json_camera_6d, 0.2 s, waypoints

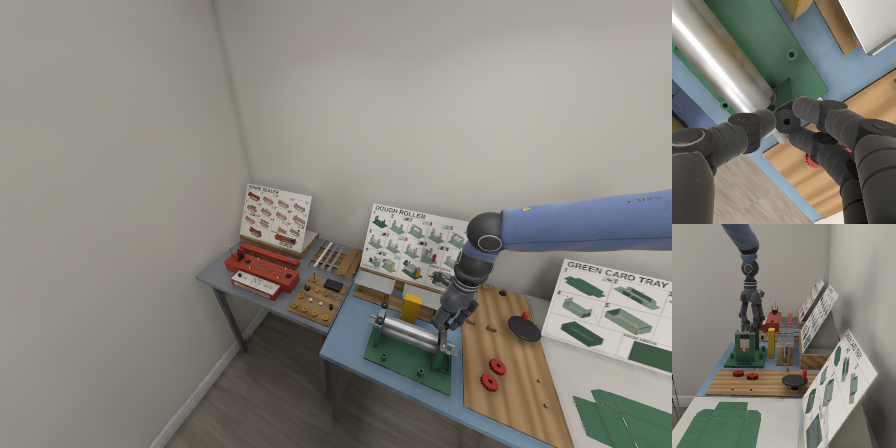R 344 312 701, 0 83 56, 89 -25 37, 12, tips 0 -19 176, 15 17 177, -15 15 178. Base. Camera 829, 0 -83 -56
{"arm": {"position": [0.344, 0.312, 0.701], "rotation": [-0.446, -0.501, 0.742, 0.895, -0.252, 0.368], "gripper": 0.012, "thumb": [0.000, -0.019, 0.176], "index": [0.015, 0.017, 0.177], "middle": [-0.015, 0.015, 0.178]}, "base": [0.000, 0.000, 0.000]}

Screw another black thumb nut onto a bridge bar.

{"arm": {"position": [0.344, 0.313, 0.702], "rotation": [-0.048, -0.554, 0.831, 0.999, -0.027, 0.040], "gripper": 0.000, "thumb": [0.000, -0.010, 0.173], "index": [0.015, 0.009, 0.175], "middle": [-0.015, 0.008, 0.175]}, "base": [0.000, 0.000, 0.000]}
